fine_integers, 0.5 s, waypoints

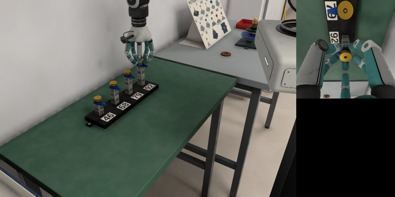R 572 -274 141, 0 0 -100, 24 -97 0, 34, tips 0 -25 146, 24 -8 147, 14 20 146, -15 20 147, -24 -7 146. Base. Camera 295 741 599, 20 -83 -53, -97 -22 -2
57170,-27433,14112,31168,3845,57,3393,0,-2495,14627,2408,-772,14669,1449,2021,14628,-1502,2007,14668,-2370,-717,14630,0,0,0

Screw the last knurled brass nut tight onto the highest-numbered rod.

57026,-27607,14106,25120,18944,58,3396,0,-2495,14648,2413,-733,14638,1480,2057,14631,-1545,2052,14668,-2306,-710,14689,-4,-4,1
